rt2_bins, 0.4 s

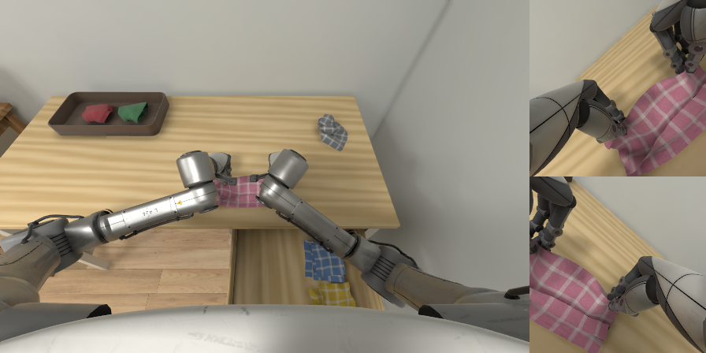R 547 -34 881, -1 0 -100, 100 6 -1, 0, tips 17 41 136, 27 54 136, 6 54 137, -11 52 132. L 544 133 882, 0 0 -100, -99 15 0, 0, tips 16 -39 135, 25 -54 136, 7 -54 137, -11 -51 131. Base. Head 0 56. Camera 126 1 1519, 56 0 -83, 0 -100 0

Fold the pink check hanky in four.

0 123 128 140 128 128 130 255 128 128 128 128 128 128 128 128 128 128 128 128 123 128 141 128 128 128 255 128 128 128 128 128 128 128 128 128 128 128 128 128 128 128 128 128
